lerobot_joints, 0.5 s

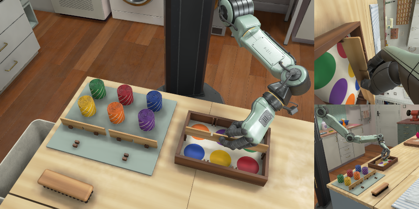R joints -13 35 56 -57 -82 26, 727 -57 68, -27 -66 -70, 91 -42 4, 0, tips 19 47 148, 31 65 150, 9 66 149, -13 51 68. Torso joints 747. Camera 1175 -313 801, -64 6 -76, 13 99 -3
{"j1.pos": -12.7, "j2.pos": 35.0, "j3.pos": 55.8, "j4.pos": -57.0, "j5.pos": -81.8, "j6.pos": 26.1, "grip.pos": 0, "thumb_x.pos": 19.3, "thumb_y.pos": 47.1, "thumb_z.pos": 148.2, "index_x.pos": 30.8, "index_y.pos": 64.9, "index_z.pos": 150.0, "middle_x.pos": 8.5, "middle_y.pos": 65.8, "middle_z.pos": 149.2, "ring_x.pos": -13.3, "ring_y.pos": 50.8, "ring_z.pos": 67.5, "t1.pos": 747.3}

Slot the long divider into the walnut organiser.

{"j1.pos": -12.7, "j2.pos": 35.1, "j3.pos": 54.0, "j4.pos": -57.3, "j5.pos": -80.8, "j6.pos": 27.7, "grip.pos": 0, "thumb_x.pos": 22.4, "thumb_y.pos": 71.1, "thumb_z.pos": 138.2, "index_x.pos": 27.8, "index_y.pos": 51.8, "index_z.pos": 144.5, "middle_x.pos": 7.3, "middle_y.pos": 55.1, "middle_z.pos": 143.6, "ring_x.pos": -13.2, "ring_y.pos": 50.4, "ring_z.pos": 67.7, "t1.pos": 747.3}
